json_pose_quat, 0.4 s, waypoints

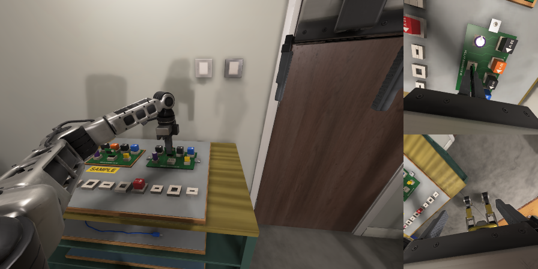R 403 15 368, 0 0 -100, 0 -100 0, 110. L 471 449 96, 0 0 -100, 88 47 0, 5. Base. Camera 117 51 405, 76 50 -42, 55 -83 0
{"right": {"position": [0.403, 0.015, 0.368], "rotation": [0.000, 1.000, 0.000, 0.000], "gripper": 0.110}, "left": {"position": [0.471, 0.449, 0.096], "rotation": [0.000, 0.513, 0.859, -0.002], "gripper": 0.005}, "base": [0.000, 0.000, 0.000]}

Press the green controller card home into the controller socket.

{"left": {"position": [0.471, 0.449, 0.090], "rotation": [0.001, 0.513, 0.858, -0.002], "gripper": 0.000}}
